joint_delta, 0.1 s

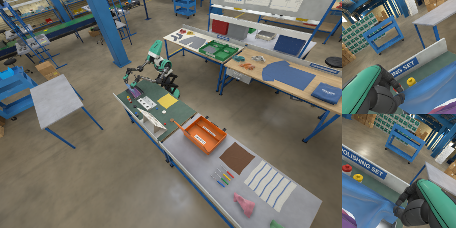R joints 69 16 -30 80 27 -76 29, 711 -104 194, 22 18 -96, 97 3 23, 0, tips 16 46 122, 16 62 124, 6 45 62, -10 43 56, -22 42 51. L joints 72 17 -34 78 29 -75 31, 717 97 194, 22 -18 -96, -97 3 -22, 0, tips 16 -44 122, 16 -58 124, 7 -45 62, -10 -43 56, -22 -42 51. Torso joints 198. Base. Camera 1298 1946 1656, -35 -53 -78, -74 66 -12

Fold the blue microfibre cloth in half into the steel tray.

Rt500502499i501498500m500500501r500500500l501499500 Lt502488495i503514494m500500500r500500500l501501500 B500500500
